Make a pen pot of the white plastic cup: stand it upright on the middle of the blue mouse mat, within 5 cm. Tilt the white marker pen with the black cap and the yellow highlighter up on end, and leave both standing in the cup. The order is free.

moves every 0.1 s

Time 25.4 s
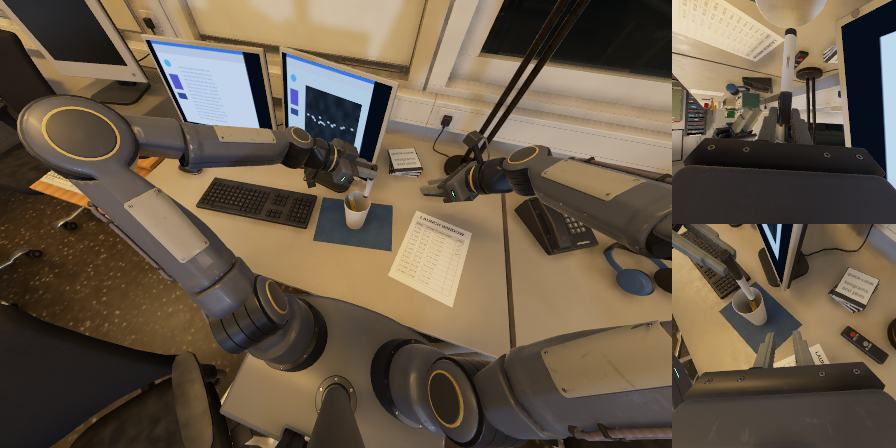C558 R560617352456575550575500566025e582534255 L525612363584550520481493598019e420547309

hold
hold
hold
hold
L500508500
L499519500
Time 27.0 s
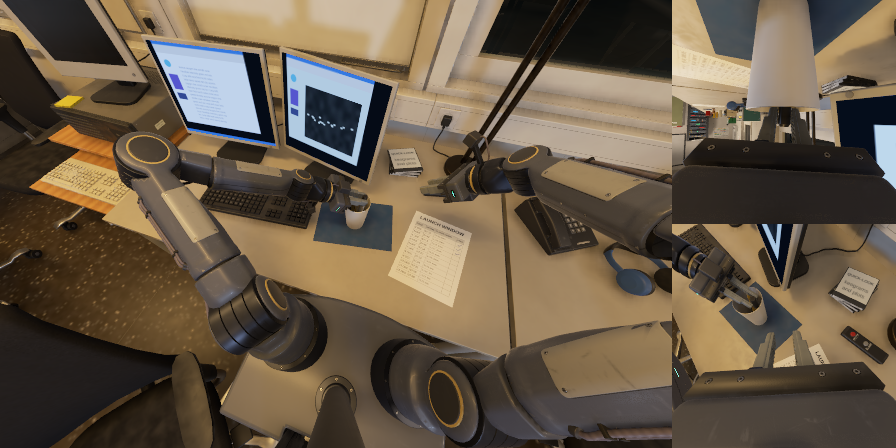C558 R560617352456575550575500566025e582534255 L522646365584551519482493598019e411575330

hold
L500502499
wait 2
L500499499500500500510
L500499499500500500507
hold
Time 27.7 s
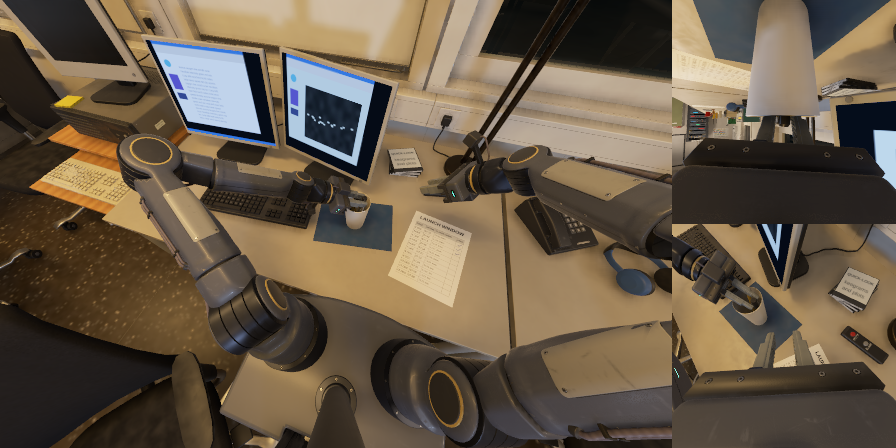C558 R560617352456575550575500566025e582534255 L522648365584551519482493598028e410577331

hold
L500498499
L498492499
L495484498
L491475497
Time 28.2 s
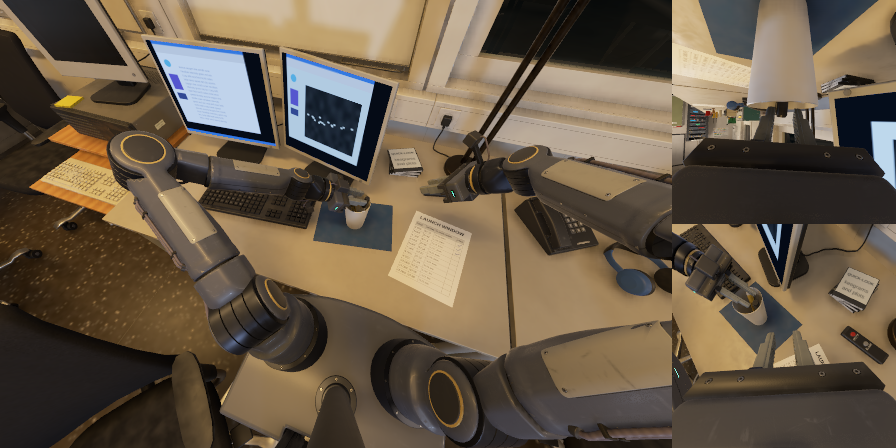C558 R560617352456575550575500566025e582534255 L521643364584551519482493598026e410573328

L489468497
L485460498e500462467
L480458499e501462462
L471463505e498469462
L464471512e496480469
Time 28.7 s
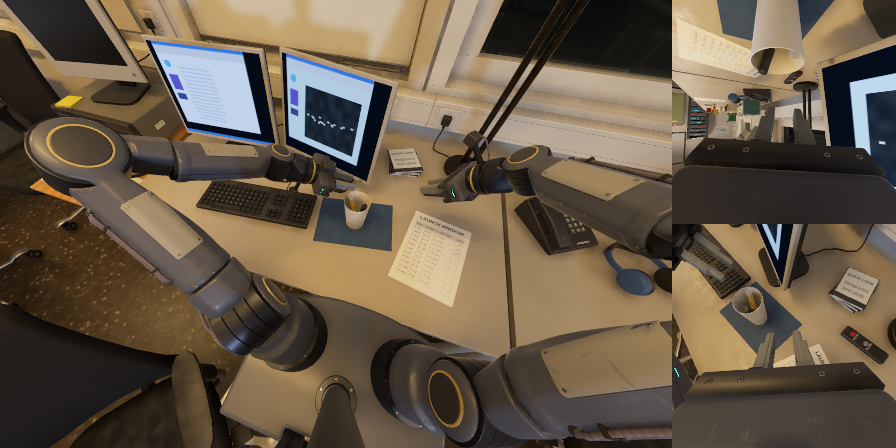C558 R560617353456575550575500566025e582534255 L509624366583551520482493598026e410556311

L460479517e495488476
L460483517e496493482
L466488515e496497488
L473491512e497499494
L479494509e498500497
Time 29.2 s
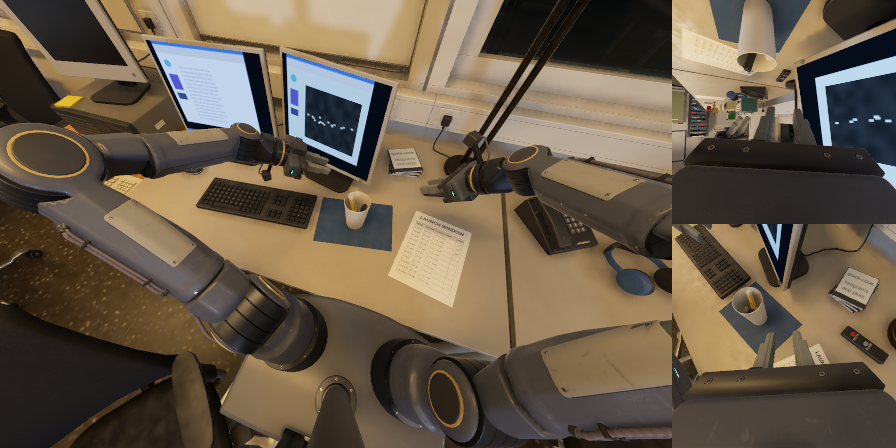C558 R560617353456575550575500566025e582534255 L492617374584551519482493598026e408552302

L486495506
L493497503
hold
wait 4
L501499498
hold
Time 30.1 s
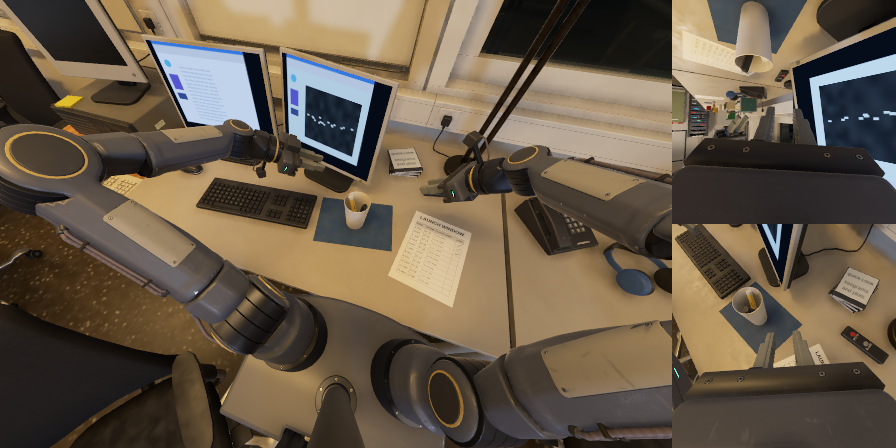C558 R560617353456575550575500566025e582534255 L489617375584551519482493598026e407551301

L501499499
hold
hold
hold
hold
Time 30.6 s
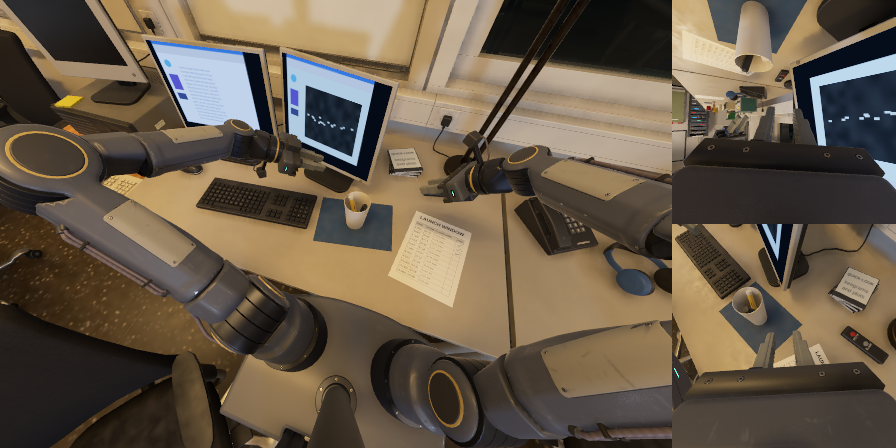C558 R560617353456575550575500566025e582534255 L489617375584551519482493598026e407551301

hold
hold
hold
hold
hold
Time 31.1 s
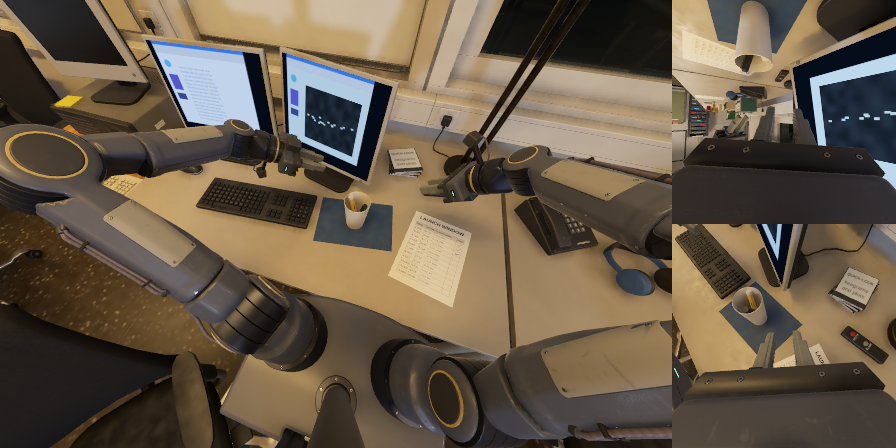C558 R560617353456575550575500566025e582534255 L489617375584551519482493598026e407551301

done
